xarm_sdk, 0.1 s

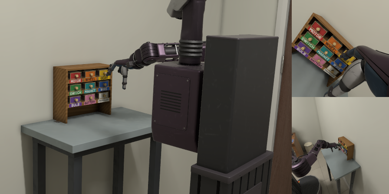R 533 -237 1025, 40 -3 -92, 91 -7 40, 81, tips 13 -10 103, 20 88 104, 6 92 104, -9 34 56, -18 33 50. Base. Camera -572 975 1297, 61 -77 -20, -78 -63 5
arm.set_servo_cartesian([533.3, -237.3, 1024.6, 156.2, 0.1, 85.7])
arm.set_gripper_position(850)
arm.move_thumb(12.6, -9.7, 103.4)
arm.move_index(19.7, 88.4, 104.5)
arm.move_middle(5.6, 91.8, 104.0)
arm.move_ring(-8.6, 33.5, 55.7)
arm.move_little(-18.2, 32.8, 50.0)
base.move(0.0, 0.0, 0.0)

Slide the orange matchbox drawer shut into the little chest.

arm.set_servo_cartesian([493.4, -265.7, 1017.1, 164.0, 0.0, 85.7])
arm.move_thumb(12.6, -10.4, 103.8)
arm.move_index(20.0, 89.5, 103.9)
arm.move_middle(5.6, 89.8, 104.7)
arm.move_ring(-8.6, 33.4, 55.7)
arm.move_little(-18.0, 32.8, 50.0)
base.move(0.0, 0.2, 0.0)
